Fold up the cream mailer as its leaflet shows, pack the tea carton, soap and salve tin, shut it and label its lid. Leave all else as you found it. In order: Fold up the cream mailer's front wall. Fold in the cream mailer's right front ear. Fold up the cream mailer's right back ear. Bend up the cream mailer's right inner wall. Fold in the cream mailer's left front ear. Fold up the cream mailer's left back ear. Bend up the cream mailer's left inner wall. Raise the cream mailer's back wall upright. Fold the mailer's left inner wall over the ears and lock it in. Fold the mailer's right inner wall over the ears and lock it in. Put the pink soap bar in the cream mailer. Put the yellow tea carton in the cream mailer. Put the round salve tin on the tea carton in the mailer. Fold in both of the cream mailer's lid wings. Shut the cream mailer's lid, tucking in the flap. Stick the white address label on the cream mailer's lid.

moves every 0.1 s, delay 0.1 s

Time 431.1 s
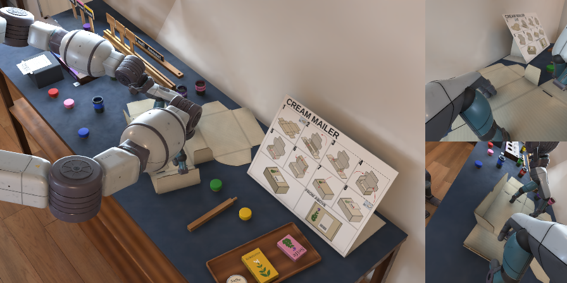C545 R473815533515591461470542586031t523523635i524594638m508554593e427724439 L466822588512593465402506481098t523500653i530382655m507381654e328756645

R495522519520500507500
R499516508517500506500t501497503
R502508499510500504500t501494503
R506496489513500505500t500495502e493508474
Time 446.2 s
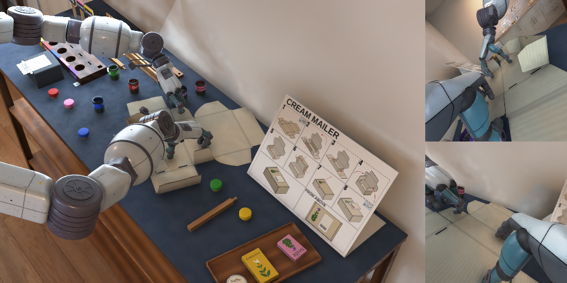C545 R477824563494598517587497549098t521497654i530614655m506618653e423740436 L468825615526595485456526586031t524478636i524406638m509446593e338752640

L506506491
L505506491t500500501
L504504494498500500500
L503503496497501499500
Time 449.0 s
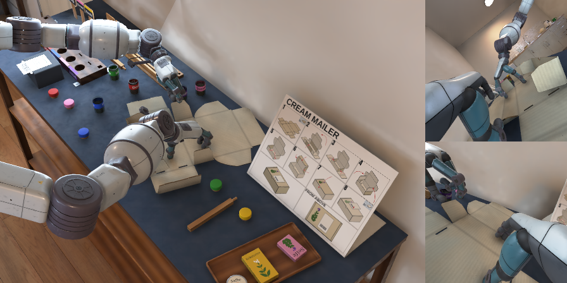C545 R477824563494598517587497549098t521497654i530614655m506618653e423740436 L469810609539581456468557575032t524479637i524406638m509446593e337759638

L516502472499505506500
Rt501507501i500499500 L516509470500506508500e530492478
L516514468501507508500t500505503e534492472
L515518468501507508500t499508504e535494467
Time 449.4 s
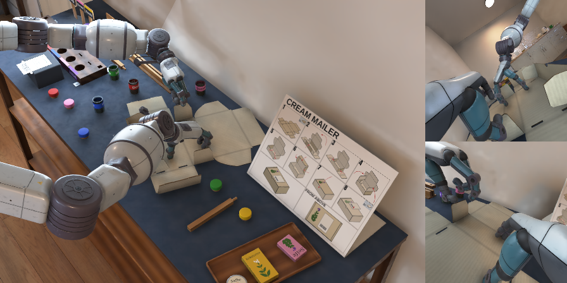C545 R477824563494598517587497549098t521498654i530614655m506619654e423740436 L474807599530583453469555577025t526471635i524406638m509446593e346755632

L514516470500506506500t499504501e532496466
L512519472500505505500t497503500e528499467
Rt500506500i500501500 L510525477t497501500e522504469
Rt500505500 L509529482t498500499
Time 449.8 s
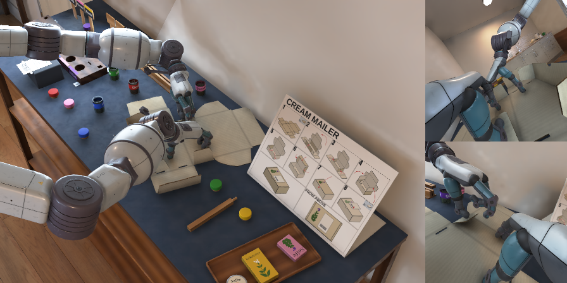C545 R477825563494598517587497549098t521497654i530613655m506618653e423740436 L478813587519585451471552580033t524480638i524406638m509446593e359754619

L506523490t499499499
Rt500504501i500502500m500499501
Rt500503501 L499501505
Rt500502501m500499501 L497490513t500500501
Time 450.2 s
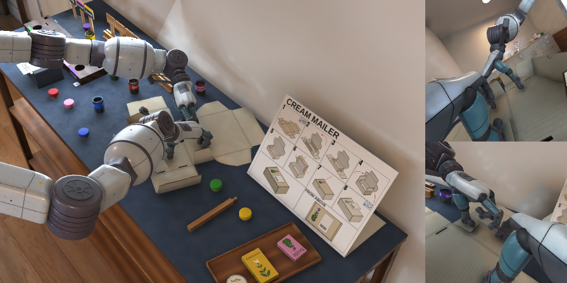C545 R477825563494598517587497549099t521497653i530615655m506618653e423740436 L480820582518586452471551581032t522479636i524406638m509446593e364755611

Ri500501499 L495480521
Rt500504500 L494476525500500500500t501500500
Rt500506501i500499500m499499501 L493476525503500501500
L493476523506500503500e487481528
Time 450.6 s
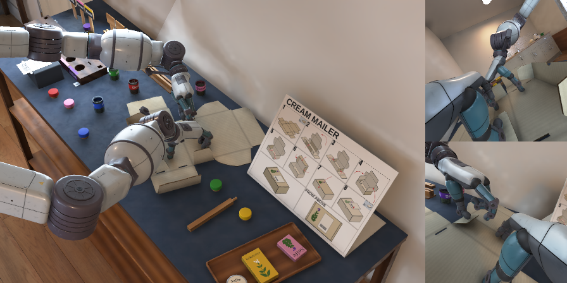C545 R477825563494598517587497549100t521496653i530616655m506617653e423740436 L477813589518586453471551581032t522479637i524406638m509446593e359753620

Rt500504501i500500501m500499501 L489477525509500504500e485477531
Rt500503500i500501500 L484480528511501505500t501499500e482475532
L477488535512501505500e477479533
Rt500506501i500499500 L471497541513500505500e473482534
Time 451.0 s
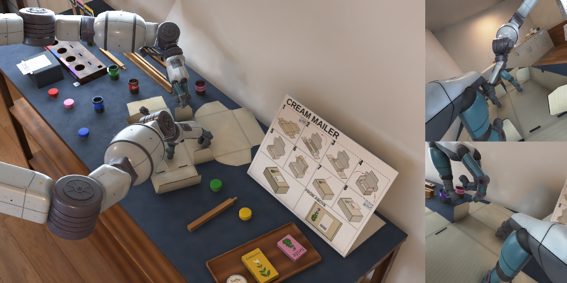C545 R477825563494598517587497549100t521496653i530616655m506617653e423740436 L472803599514592463469539587032t523479637i524406638m509446593e352745632

Rt500504501 L466506545511500504500e469487532
Rt500503501i500500499 L464512545508500504500e468492528
Rm500500501 L465521541505500503500e470501522
Rt500502500i500502500 L468527536e473506516
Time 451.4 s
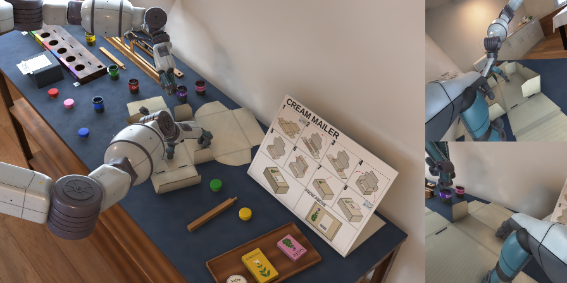C545 R477825563494598517587497549099t521497653i530615655m506618653e423740436 L457803617509597478467523592031t524478637i524406638m509446593e339739645

L475532527e480510509
Rt500501500 L482535520
L491528511
L498513505
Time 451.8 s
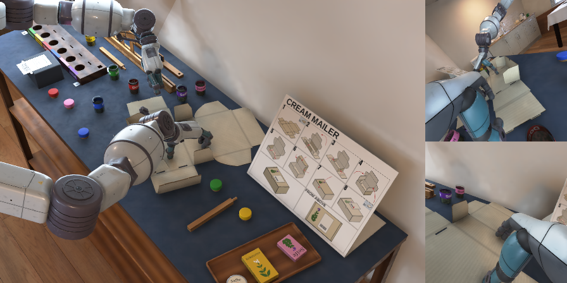C545 R477825563494598517587497549100t521496653i530617655m506618653e423740436 L445815628508598480467521592031t524478637i524406638m509446593e330743650

hold
hold
L501514501
R498520499 L501524501
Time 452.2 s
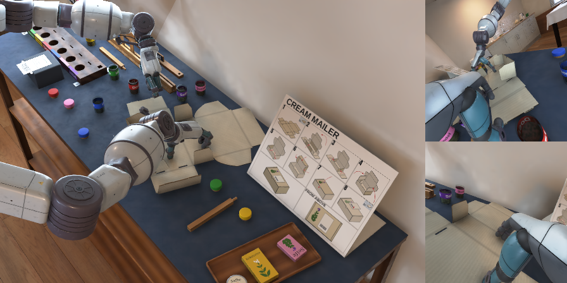C545 R477825563494598517587497549101t521496653i530617655m506617653e423740436 L444818630508598480467521592031t524478637i524406638m509446593e330744649

Ri500501500 L500528500
L502521500
Rt500501500 L503513496
L505506493
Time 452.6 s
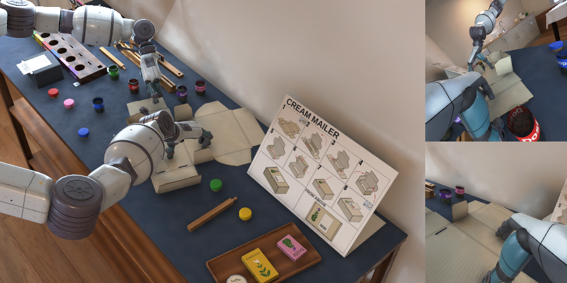C545 R477825563494598517587497549101t521496653i530618655m506617653e423740436 L444826630507598480467521592031t524478637i524406638m509446593e331748647

R498520500 L506505490
R498520502 L506505490t500501500e503499499
L505503493
L504502495497501499500
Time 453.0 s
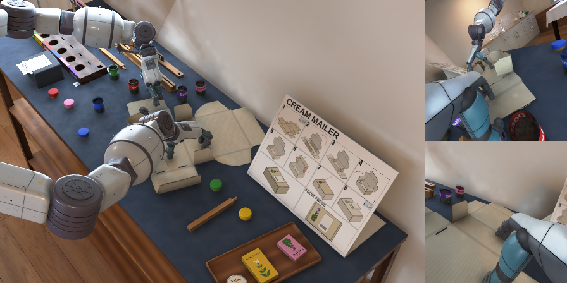C545 R477825564494598517587497549101t520496653i530618655m506618653e423740436 L445826627507598481467520592033t524479637i524406638m509446593e332748646

L503500497495501499500t500497500
L503497498495500499500t499496499
L504492497495500499500
L504486496496500499500t499495498
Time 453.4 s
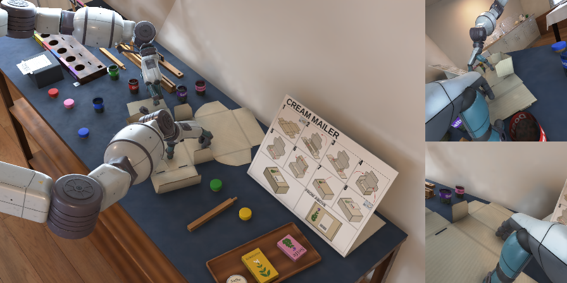C545 R477825564495598517587497549102t520495652i530618655m505617653e423740436 L445825627508597477467524591034t524481638i524406638m509446593e332748646

L506483492499500500500t499495498
L507483488502500501500t499495498
L507490489t499495498
hold
